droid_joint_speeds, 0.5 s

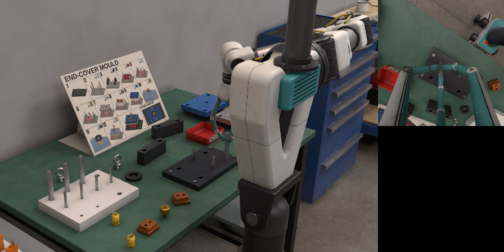R joints 73 87 -93 128 76 -75 -48, 388 -432 955, 0 0 -100, -1 100 0, 10, tips 0 -12 199, 9 6 198, -10 6 199. Torso joints 474. Base. Camera -461 926 1735, 54 -73 -42, -79 -61 3

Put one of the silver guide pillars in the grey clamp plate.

[0.00, 0.00, 0.00, 0.00, 0.00, 0.00, 0.00, 0.92, 0.002, -0.030, 0.009, 0.041, 0.024, 0.018, -0.045, 0.032, 0.021, 0.000, 0.000, 0.000, 0.000]
